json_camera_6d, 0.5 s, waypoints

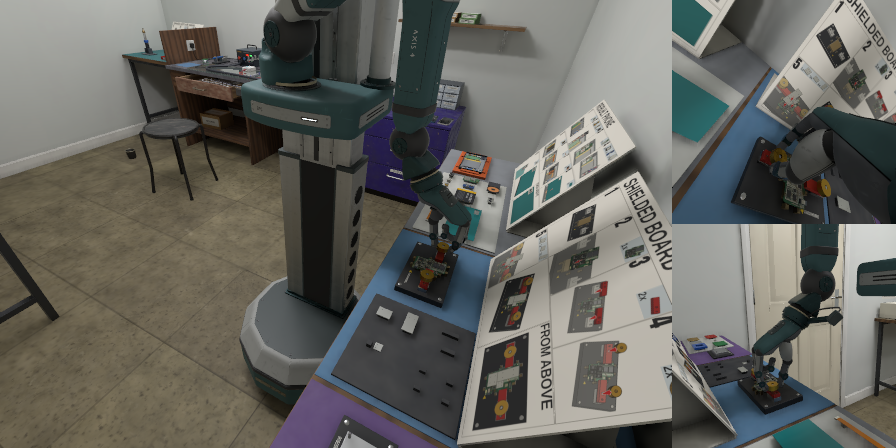R 233 45 701, -3 82 57, 77 39 -51, 9, tips 12 31 125, 18 65 126, 7 45 69. Base. Camera 483, 4 -81 -58
{"arm": {"position": [0.233, 0.045, 0.701], "rotation": [0.641, -0.423, 0.641, 0.767, 0.388, -0.511], "gripper": 0.009, "thumb": [0.012, 0.031, 0.125], "index": [0.018, 0.065, 0.126], "middle": [0.007, 0.045, 0.069]}, "base": [0.000, 0.000, 0.000]}

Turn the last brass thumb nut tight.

{"arm": {"position": [0.233, 0.045, 0.701], "rotation": [0.640, -0.424, 0.640, 0.767, 0.388, -0.510], "gripper": 0.016, "thumb": [0.012, 0.026, 0.125], "index": [0.017, 0.069, 0.125], "middle": [0.007, 0.045, 0.069]}, "base": [0.000, 0.000, 0.000]}
